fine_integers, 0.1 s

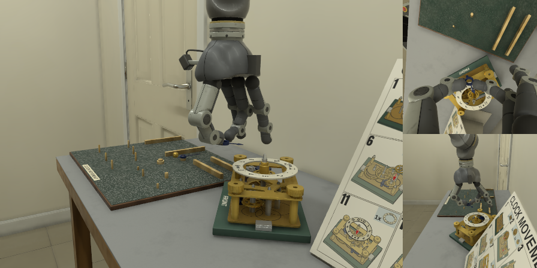R 577 68 119, 0 1 -100, 93 36 0, 12, tips 0 -20 158, 30 95 176, 0 15 160, -30 96 176. Base. Camera 267 -438 267, 45 86 -22, 89 -46 1
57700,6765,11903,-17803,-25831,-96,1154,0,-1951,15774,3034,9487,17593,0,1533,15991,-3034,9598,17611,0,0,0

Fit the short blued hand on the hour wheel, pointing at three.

58201,5916,12191,-19671,-24444,-98,0,0,-1658,15584,3034,9495,17585,0,1008,15755,-3034,9560,17628,10,0,-2
